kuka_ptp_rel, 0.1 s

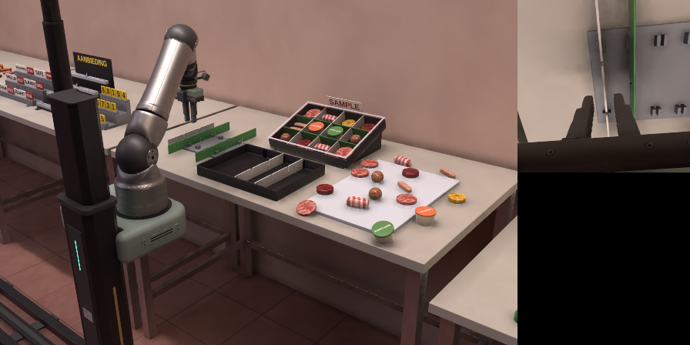R joints -15 42 32 81 -23 64 46, 526 347 89, 0 0 -100, 8 -100 0, 24. Torso joints 487. Base. Camera -832 -1302 762, 66 64 -39, 68 -73 -3

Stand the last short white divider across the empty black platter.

PTP_REL {A1 -0.14, A2 0.43, A3 -0.30, A4 0.52, A5 -0.22, A6 -0.96, A7 0.20}
